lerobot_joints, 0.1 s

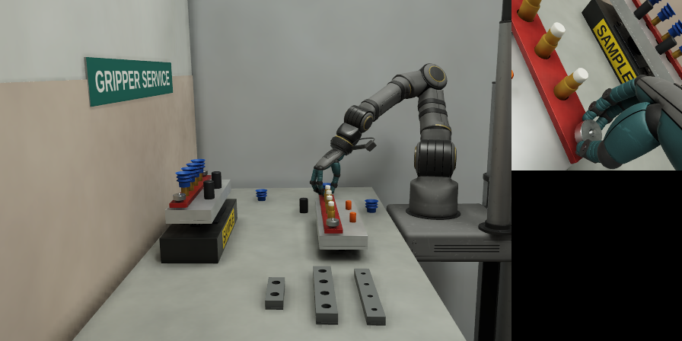R joints -75 -41 -55 143 -54 34 30, 367 91 90, 0 0 -100, 90 43 0, 19, tips 10 23 104, 21 53 105, 5 56 105. Torso joints 488. Base. Camera 437 1407 413, 9 -98 -20, -100 -9 -3
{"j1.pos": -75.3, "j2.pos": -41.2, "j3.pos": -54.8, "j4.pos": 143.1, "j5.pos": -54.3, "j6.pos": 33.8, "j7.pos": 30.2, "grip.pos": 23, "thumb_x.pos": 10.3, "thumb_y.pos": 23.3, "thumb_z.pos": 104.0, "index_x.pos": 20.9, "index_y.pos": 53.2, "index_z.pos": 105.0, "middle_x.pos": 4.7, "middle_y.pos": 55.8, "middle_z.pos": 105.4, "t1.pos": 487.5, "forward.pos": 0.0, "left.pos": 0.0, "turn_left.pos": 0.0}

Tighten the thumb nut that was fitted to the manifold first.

{"j1.pos": -76.6, "j2.pos": -42.8, "j3.pos": -56.4, "j4.pos": 142.7, "j5.pos": -53.9, "j6.pos": 34.2, "j7.pos": 26.6, "grip.pos": 23, "thumb_x.pos": 9.3, "thumb_y.pos": 22.8, "thumb_z.pos": 104.1, "index_x.pos": 21.0, "index_y.pos": 54.2, "index_z.pos": 105.1, "middle_x.pos": 5.3, "middle_y.pos": 57.4, "middle_z.pos": 105.5, "t1.pos": 487.5, "forward.pos": -0.1, "left.pos": 0.1, "turn_left.pos": 0.0}
